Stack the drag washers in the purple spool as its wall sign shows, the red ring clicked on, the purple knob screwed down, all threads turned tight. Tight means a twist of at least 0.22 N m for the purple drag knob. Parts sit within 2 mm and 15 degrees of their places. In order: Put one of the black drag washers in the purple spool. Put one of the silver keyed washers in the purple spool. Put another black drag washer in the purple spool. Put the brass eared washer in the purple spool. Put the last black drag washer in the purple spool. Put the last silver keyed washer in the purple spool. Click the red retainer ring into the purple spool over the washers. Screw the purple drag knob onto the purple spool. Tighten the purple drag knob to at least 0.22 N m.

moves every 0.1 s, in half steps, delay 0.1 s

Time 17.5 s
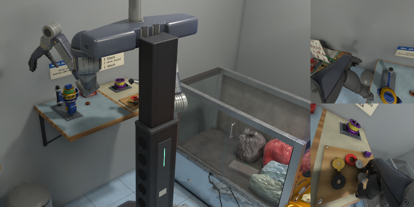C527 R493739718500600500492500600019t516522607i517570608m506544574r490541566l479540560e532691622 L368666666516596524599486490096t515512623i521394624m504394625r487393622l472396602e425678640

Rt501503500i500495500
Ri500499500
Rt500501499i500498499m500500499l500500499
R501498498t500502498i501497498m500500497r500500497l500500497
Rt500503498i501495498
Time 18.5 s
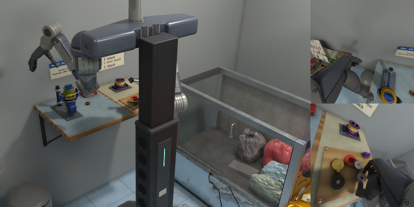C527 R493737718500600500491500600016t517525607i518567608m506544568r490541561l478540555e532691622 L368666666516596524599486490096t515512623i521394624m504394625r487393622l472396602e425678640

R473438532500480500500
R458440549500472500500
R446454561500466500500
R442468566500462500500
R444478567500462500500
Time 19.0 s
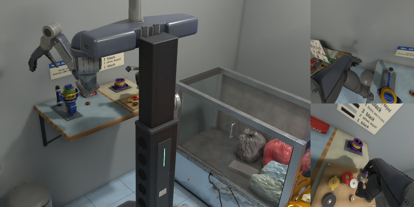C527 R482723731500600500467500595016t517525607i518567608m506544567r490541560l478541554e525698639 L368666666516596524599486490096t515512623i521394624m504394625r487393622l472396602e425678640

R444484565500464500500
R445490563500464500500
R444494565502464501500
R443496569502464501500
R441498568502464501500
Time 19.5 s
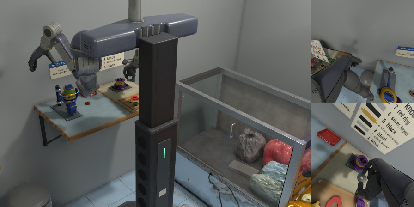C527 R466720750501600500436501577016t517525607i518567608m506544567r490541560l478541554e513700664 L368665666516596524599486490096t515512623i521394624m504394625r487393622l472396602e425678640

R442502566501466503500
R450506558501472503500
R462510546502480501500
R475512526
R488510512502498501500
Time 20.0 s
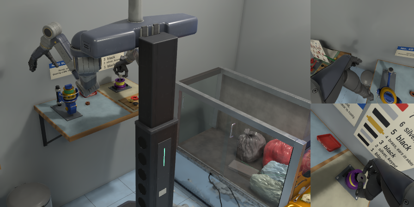C527 R452722766500600499418500558016t517525607i518567608m506544567r490541560l478541554e504694685 L368666666516596524599486490096t515512623i521394624m504394625r487393622l472396602e425678640

R497506503
hold
hold
hold
hold
R499502497492496503500
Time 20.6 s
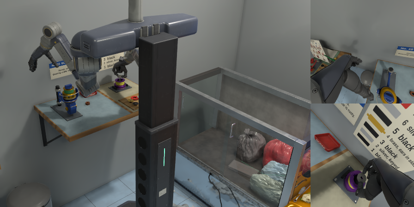C527 R451724767500600500418500558016t517525607i518567608m506544567r490541560l478541554e503693686 L368666666516596524599486490096t515512623i521394624m504394625r487393622l472396602e425678640

R501506498486494507500
R502508501483492508500
R502510501483492508500
R501512498489496504500
R502514496t498502499r500500499
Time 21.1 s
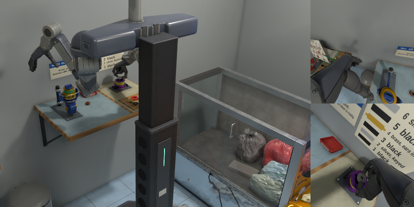C527 R451726767495599488415502553016t517525607i518567608m506544567r490541560l478541554e502690691 L368666666516596524599486490096t515512623i521394624m504394625r487393622l472396602e425678640

R501510498
R501504498
hold
R501500498
hold
hold
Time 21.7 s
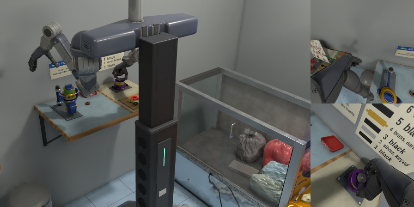C527 R451728767495599486415503552015t516525607i518567608m506544567r490541559l478541554e502690691 L368666666516596524599486490096t515512623i521394624m504394625r487393622l472396602e425678640

Rt500501499i500497499
R502496496i500499500
Rt500499500i500501500
R502496496t500497500i500502500
R505486494t500496500i500504500
R514476489t499494500i499508500m500500502r500500502l500500501
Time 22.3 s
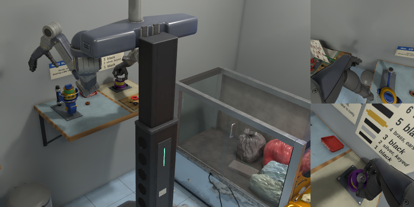C527 R451728767495599486415503552017t516524607i517568608m506544567r490541559l478541554e502690691 L368666666516596524599486490096t515512623i521394624m504394625r487393622l472396602e425678640

R536472474502498501500t499494500i499509499m500500504r500500503l500500502
R557474460503494499500m500500505r500500503l500500503
R571480449503492499500t500498500m500500505l500500502
R577488445505490498500t501499500r500500502l500500502
R580496444505488498500r500500502
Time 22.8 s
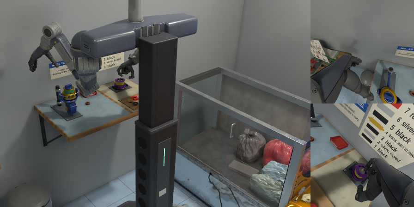C527 R463722759495599488413502550029t515516607i516578607m506544572r490541562l478541556e507694684 L368666666516596524599486490096t515512623i521394624m504394625r487393622l472396602e425678640

R581500442505486498500
R581506442506486496500r500500502l500499501
R580510444506488496500r500499501
R580514444507488499500r500499501
R579518446507486499500l501499501
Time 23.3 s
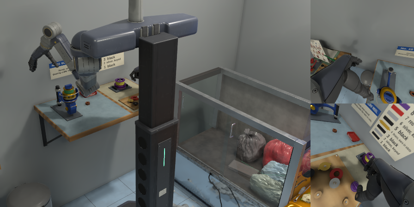C527 R486723744499600494408501539030t516516607i516578607m506544574r490541565l478540558e514699669 L368666666516596524599486490096t515512623i521394624m504394625r487393622l472396602e425678640

R573524450505488498500
R562530455503490497500
R548532467503494499500
R532532477502496501500
R517526486
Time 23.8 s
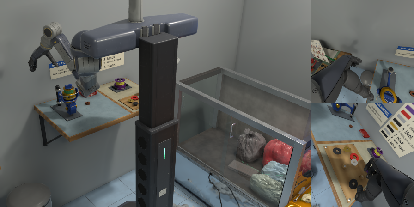C527 R504730732500600500405500530030t516516607i516578607m506544574r490540566l479539559e516701657 L368665666516596524599486490096t515512623i521394624m504394625r487393622l472396602e425678640

R508518493
R503508497
hold
hold
hold
hold
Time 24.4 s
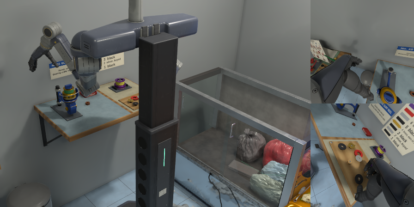C527 R507734730500600500404500529030t516516607i516578607m506544574r490540566l479539559e516701655 L368666666516596524599486490096t515512623i521394624m504394625r487393622l472396602e425678640

R500512500501500498500t501505499i500495500
R500524500
R499524497t500505499i500495500
R501516498t500503500i500495500
R501508498t500502500
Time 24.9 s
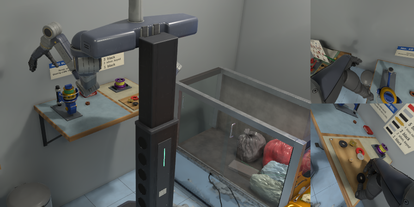C527 R507739731501600500404500529022t516521606i517573607m506544574r490540566l479539559e516701654 L368666666516596524599486490096t515512623i521394624m504394625r487393622l472396602e425678640

Rt500502500i500496500
Ri500496500
Rt501503500i501496500
Rt500499500i500499500
Rt500502499i500498499m500500499r500500499l500500499
R501498498m500500497r500500497l501500497
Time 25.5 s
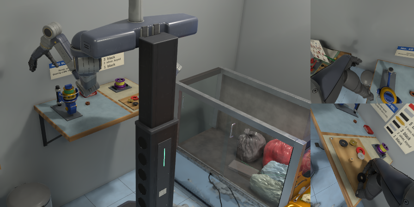C527 R507739731500600500404500529017t517523606i517568608m506544574r490540566l479539559e516701654 L368666666516596524599486490096t515512623i521394624m504394625r487393622l472396602e425678640

R501496498t500504499i500497499
R501494498m500500497r500500497l501500497
R500492500m500500497r500500497
R498484499m500500497l500501498
R496474500m500500497r499501498
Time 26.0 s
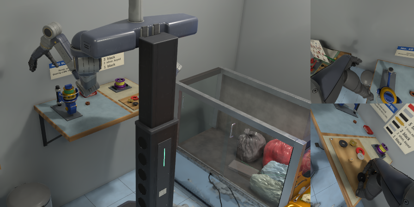C527 R507738731500600500404500529016t517525606i517568608m506544569r491540562l479539555e516701654 L368666666516596524599486490096t515512623i521394624m504394625r487393622l472396602e425678640

R482456510
R466440522
R446442533
R430454543
R421466550
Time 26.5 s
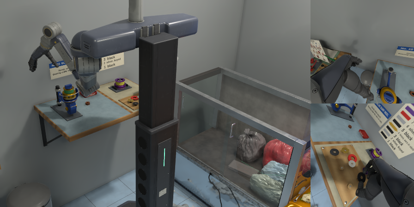C527 R499726736501600500404500529016t517525606i517568608m506544567r490541560l479540554e515700661 L368665666516596524599486490096t515512623i521394624m504394625r487393622l472396602e425678640

R417476553
R417484553
R417490553
R417494553
R417496553
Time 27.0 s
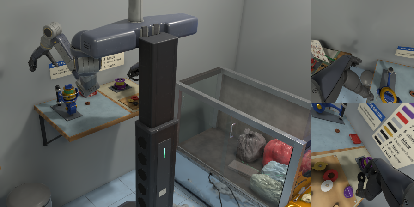C527 R476721751501600500404501529016t517525606i517568608m506544567r490541560l479540554e511697677 L368666666516596524599486490096t515512623i521394624m504394625r487393622l472396602e425678640

R422500551
R429504547
R439508538
R455510528
R473510516
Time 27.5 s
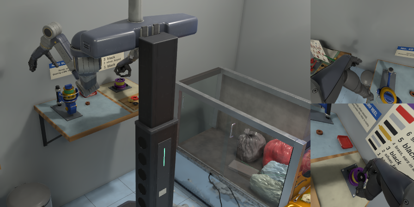C527 R455721765501600500404501529015t517525606i517568608m506544567r490541560l479540554e504691691 L368666666516596524599486490096t515512623i521394624m504394625r487393622l472396602e425678640

R488510508
R497506503
hold
hold
hold
hold
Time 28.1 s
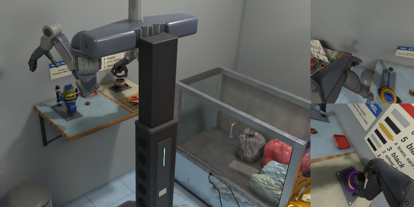C527 R451724768501600500404501529015t517525606i517568608m506544567r490541560l479540554e502689693 L368666666516596524599486490096t515512623i521394624m504394625r487393622l472396602e425678640

R503504497506500505500
R503512497513500510500
R503516497510500507500
R503516497505500502500
R501512498
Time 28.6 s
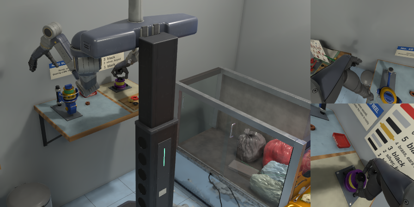C527 R452727768496600507404494529015t517525606i517568608m506544567r490541560l479540554e504692689 L368665666516596524599486490096t515512623i521394624m504394625r487393622l472396602e425678640

R501506498t499501500i501495498r500501499l500501499
hold
R501500498
hold
hold
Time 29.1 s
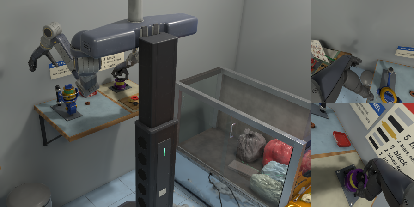C527 R452728768496600507404494529016t516525607i517568608m506544567r490542559l478541553e504692688 L368666666516596524599486490096t515512623i521394624m504394625r487393622l472396602e425678640

R501496498i501497499
R501494498t500501500i500499500
Rt500499500i500501500
R500496496t500497500i500502500
R502486490t499496500i499504500
R506476481500498500500t499492501i499509500m500500503r500500502l500500502
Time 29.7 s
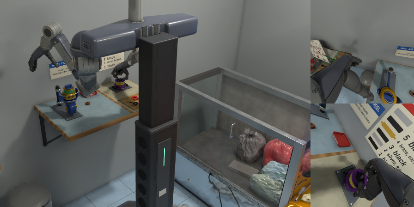C527 R452728768496600507405494529017t516524607i517569608m506544567r490542559l478541553e504692688 L368666666516596524599486490096t515512623i521394624m504394625r487393622l472396602e425678640

R518472455498492499500t499493500m500500505
R528472429498484499500t500496500m500500506
R531480415498474499500r500500502l500500502
R534492410497468497500m500500502
R534502410495466496500m500500501r500500502
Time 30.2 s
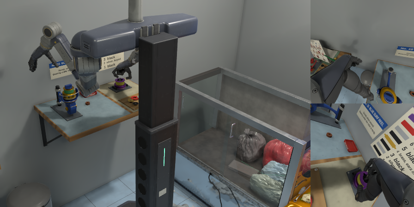C527 R457721754495600506402494517029t515516607i516578608m506544573r490542562l478541556e508696681 L368666666516596524599486490096t515512623i521394624m504394625r487393622l472396602e425678640

R532508414495466496500m500500501r500500502l500500501
R531512415495466496500r500500502l500500501
R531516415495466496500
R531526417497466497500r500499501
R528532423497470497500r500499501l501499501
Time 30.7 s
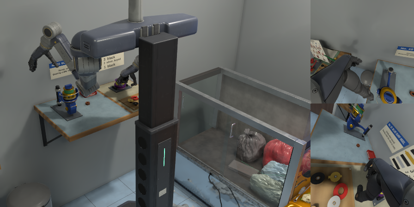C527 R466724730498600502401498486029t515516607i516578608m506544574r490541565l478541558e513699669 L368666666516596524599486490096t515512623i521394624m504394625r487393622l472396602e425678640

R523536440497478497500
R515536461498486499500
R508530477498492499500r500500501l500499501
R504520491
R502510496
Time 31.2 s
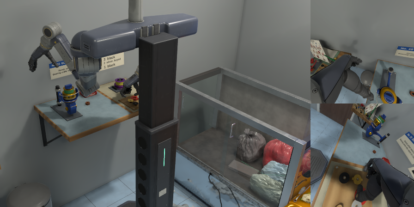C527 R471733716500600500405500467029t515516607i516578608m506544574r490540566l478540559e516701658 L368665666516596524599486490096t515512623i521394624m504394625r487393622l472396602e425678640

hold
Rl501500500
hold
hold
R500512500t501505500i500495500
R500522500
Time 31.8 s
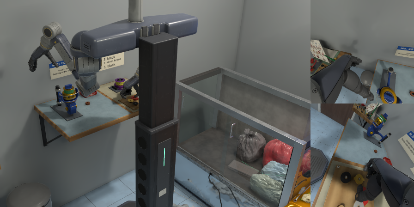C527 R471735716500600500406500467029t515516607i516578608m506544574r490540566l479539559e516701658 L368666666516596524599486490096t515512623i521394624m504394625r487393622l472396602e425678640

R501522498t501505500i500495500
R501516498i501495500
R501508498i501495500
Rt500501500i500495500
Rt500502499i500495500
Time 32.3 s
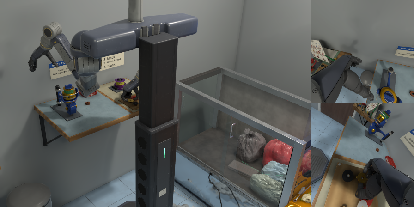C527 R471740716500600500406500467019t517522607i517569608m506544574r490540566l479539559e517701657 L368666666516596524599486490096t515512623i521394624m504394625r487393622l472396602e425678640

Rt501504500i500499500
Rt500501499i500498499r500500499
Rt500502499i501497498m500500497r500500497l500500498
R501498498
R501496498t500503499i500496499m500500497r500500497l501500497
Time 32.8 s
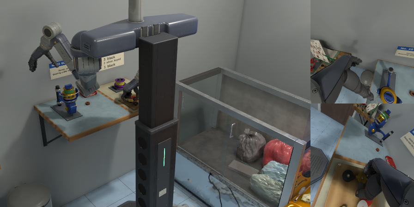C527 R471739716500600500406500467017t517523607i517567608m506544573r490540565l479539559e517701657 L368666666516596524599486490096t515512623i521394624m504394625r487393622l472396602e425678640

R501494498i500496499m500500497r500500497
R501492498m500500497r500500497l500500498
R500484500m500500497l500501498
R499474502500504500500
R496460509500514500500m500500498r500501498l500501499
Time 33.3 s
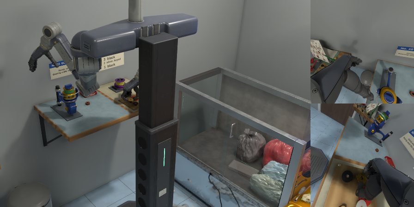C527 R471737716500600500405500467015t517525607i517567608m506544568r490540561l479540555e516701657 L368666666516596524599486490096t515512623i521394624m504394625r487393622l472396602e425678640

R494450519500526500500
R490454526500534500500
R488464532500538500500
R486472535500538500500
R485478539500536500500
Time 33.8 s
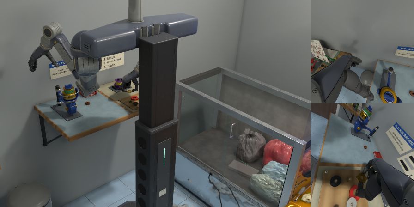C527 R469726722500600500400500492015t517525607i517567608m506544566r490541559l478540554e516700660 L368666666516596524599486490096t515512623i521394624m504394625r487393622l472396602e425678640

R485482539500536500500
R485484537502538501500
R485488537502538501500
R485490537502536501500
R485492537500536500500
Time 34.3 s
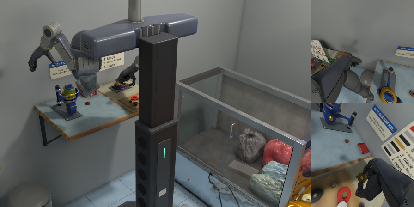C527 R465722734500600500404500528015t517525607i517567608m506544566r490541559l478540554e514700663 L368666666516596524599486490096t515512623i521394624m504394625r487393622l472396602e425678640

R485492537500536500500
R485494537500536500500
R487494538502538501500
R485496537502538501500
R485498539500538500500
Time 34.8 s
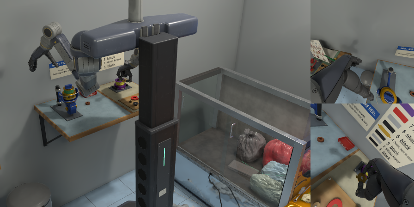C527 R460720745500600500420500560015t517525607i517567608m506544566r490541559l478540554e512700667 L368666666516596524599486490096t515512623i521394624m504394625r487393622l472396602e425678640

R484498541500536500500
R483498543502536501500
R483500543502538501500
R485502544500538500500
R484504545500536500500
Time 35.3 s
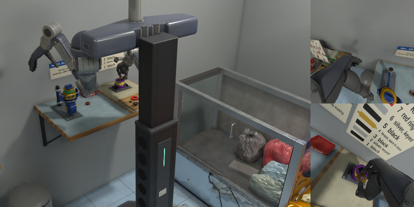C527 R456720757499600500446500584015t517525607i517567608m506544566r490541559l478540554e507698674 L368666666516596524599486490096t515512623i521394624m504394625r487393622l472396602e425678640

R483508543501532498500
R487510529503520499500
R493510516
R500508504
hold
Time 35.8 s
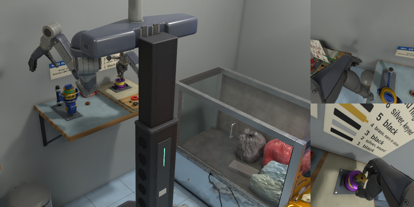C527 R451723767500600500467500594015t517525607i517567608m506544566r490541559l478540554e502695680 L368666666516596524599486490096t515512623i521394624m504394625r487393622l472396602e425678640

hold
R501498498
hold
hold
R501506498497496501500
R501514498497492503500
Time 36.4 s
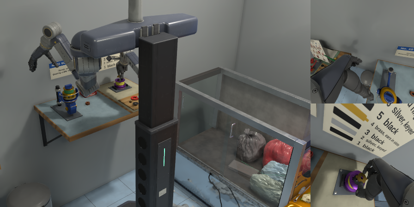C527 R452724767500600500466500594015t517525607i517567608m506544566r490541559l478540554e502695680 L368666666516596524599486490096t515512623i521394624m504394625r487393622l472396602e425678640

R501516498499492502500
R501516498
R499512497
R499508497
hold
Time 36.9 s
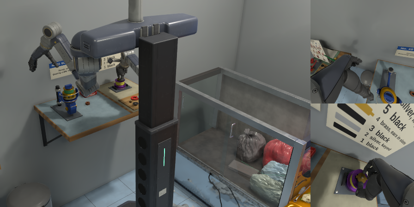C527 R451728767499600499462500593015t517525607i517567608m506544566r490541559l478540554e503695680 L368666666516596524599486490096t515512623i521394624m504394625r487393622l472396602e425678640

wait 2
Rt500501499i501498499
R501496498t500499500i500499500
Rt500498500i500502500
R502494496t499497500i499503500
R503486493t499496500i499505500
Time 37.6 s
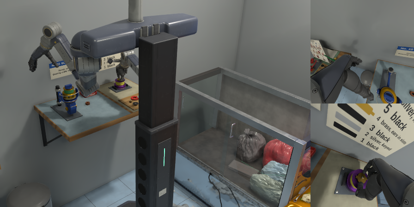C527 R451728767499600499462500593017t517524607i517567608m506544566r490541559l478540554e503695679 L368666666516596524599486490096t515512623i521394624m504394625r487393622l472396602e425678640

R507478484t499493501i499509500m500500504r500500502l500500502
R519474458500492500500t499494500m500500506r500500503l500500503
R530474434500484500500t500497500m500500506r500500504
R536480424500476500500m500500504
R537488422500470500500r500500502l500500502
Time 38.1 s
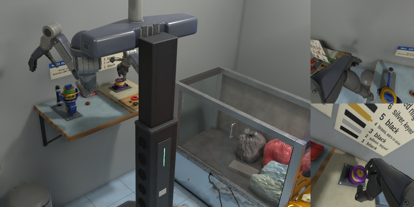C527 R455723759499600500457500590029t516516607i516577608m506543572r490541562l478540556e507698674 L368666666516596524599486490096t515512623i521394624m504394625r487393622l472396602e425678640

R534494423498466499500r500500502
R533500427498466499500
R531504431500466500500l500499501
R531504431500466500500r500499501
R531506431500466500500l501499501
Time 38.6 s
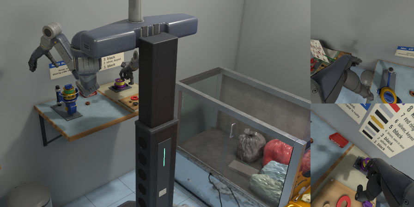C527 R465722739499600500431500573029t516516607i516577608m506543574r490541565l478540559e516701658 L368666666516596524599486490096t515512623i521394624m504394625r487393622l472396602e425678640

R530510433500466500500
R531514431500466500500
R531518431500466500500
R533522432498468499500
R532528433498470499500
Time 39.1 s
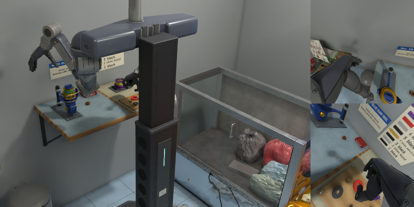C527 R473725720499600500412499547029t516516607i516577608m506543574r490540566l479539560e522699642 L368666666516596524599486490096t515512623i521394624m504394625r487393622l472396602e425678640

R524532447500478500500
R517532462500486500500
R510528478500492500500
R504520491
hold
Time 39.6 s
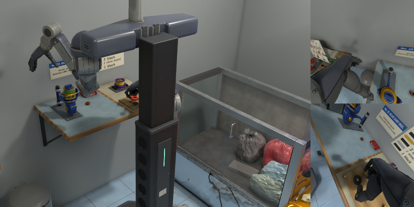C527 R479733707499600500404499529029t516516607i516577608m506543574r490540566l479539560e526695630 L368665666516596524599486490096t515512623i521394624m504394625r487393622l472396602e425678640

hold
hold
hold
R501500498
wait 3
R503512499t501505500i501495500
R503524499501500498500
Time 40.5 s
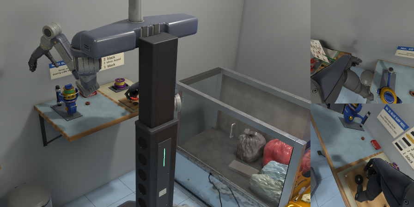C527 R479734707499600500404500529029t516516607i516577608m506543574r490540566l479539560e526695630 L368666666516596524599486490096t515512623i521394624m504394625r487393622l472396602e425678640

R503522499t501505500i501495500
R501516498i500495500
Ri500495500
R501502498t500501500i500495500
Rt500503500i501495500
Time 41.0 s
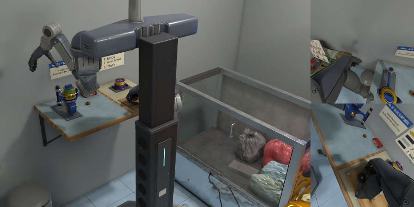C527 R479739707500600500404500529019t517522607i517569608m506543574r490540566l479539560e527695630 L368666666516596524599486490096t515512623i521394624m504394625r487393622l472396602e425678640

Rt499500499i500499499
Rt500502498i501498498m500500499r500500499l500500499
Rm500500497r500500497l500500497
R501498498t500503499i500497499
R501496498t500502500i500497500m500500497r500500497l501500497
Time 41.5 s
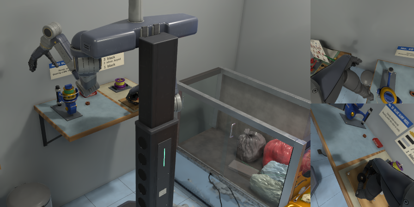C527 R479739707500600500404500529017t517523606i518567607m506543572r490540565l479539558e527695630 L368666666516596524599486490096t515512623i521394624m504394625r487393622l472396602e425678640

R501494498m500500497r500500497
R501492498m500500497l500501498
R500486500m500500497r500501498
R498476504
R492456518
